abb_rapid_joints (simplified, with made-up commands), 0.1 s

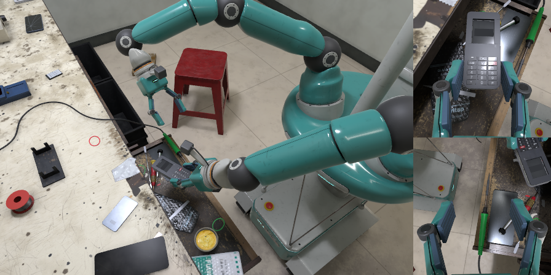R joints 23 49 54 19 94 57, 551 -296 856, -12 69 -71, 98 18 0, 70. L joints -19 57 84 52 20 84, 611 -133 801, 31 -67 -67, -91 -41 0, 46. Torso joints 426. Camera 770 229 1451, -34 -52 -78, -84 54 1
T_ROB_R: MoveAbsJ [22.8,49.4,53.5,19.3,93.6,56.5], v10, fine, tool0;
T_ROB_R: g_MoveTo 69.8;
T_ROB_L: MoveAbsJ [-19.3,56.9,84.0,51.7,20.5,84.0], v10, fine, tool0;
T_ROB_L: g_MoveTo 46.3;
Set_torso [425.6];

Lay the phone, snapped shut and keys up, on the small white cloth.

T_ROB_R: MoveAbsJ [22.8,49.4,53.4,19.3,93.7,56.5], v10, fine, tool0;
T_ROB_L: MoveAbsJ [-23.0,58.9,77.6,40.4,15.8,104.4], v500, fine, tool0;
T_ROB_L: g_MoveTo 36.8;
